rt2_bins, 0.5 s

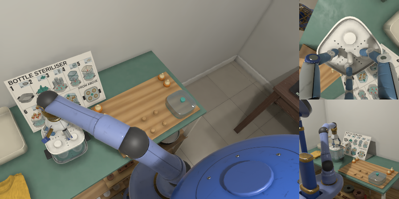R 486 314 198, 2 -1 -100, 98 19 2, 61, tips 0 -38 147, 33 19 146, -33 19 147. Base. Camera 4 348 1111, 38 -42 -82, -57 -81 14

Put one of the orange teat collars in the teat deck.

0 129 124 156 128 128 128 144 128 128 128 128 128 128 128 128 128 128 128 128
